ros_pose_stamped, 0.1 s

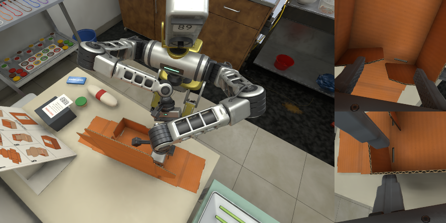R 372 101 61, 50 35 -79, 20 -94 -29, 0. L 469 106 89, -8 0 -100, -99 -6 8, 78. Base. Camera 642 175 728, -48 -17 -86, -38 93 3
right_pose: {position: {x: 0.3723, y: 0.1007, z: 0.0613}, orientation: {x: -0.945, y: -0.055, z: -0.276, w: 0.168}}
right_gripper: {position: 0.0000}
left_pose: {position: {x: 0.4691, y: 0.1057, z: 0.0886}, orientation: {x: 0.728, y: -0.684, z: -0.029, w: 0.029}}
left_gripper: {position: 0.0778}
base: {forward: 0.0000, left: 0.0000, turn_left: 0.000}

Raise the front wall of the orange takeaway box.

right_pose: {position: {x: 0.3750, y: 0.1004, z: 0.0613}, orientation: {x: -0.944, y: -0.054, z: -0.278, w: 0.168}}
left_pose: {position: {x: 0.4683, y: 0.1066, z: 0.0784}, orientation: {x: 0.724, y: -0.687, z: -0.043, w: 0.040}}
left_gripper: {position: 0.0784}
base: {forward: 0.0000, left: 0.0001, turn_left: 0.000}
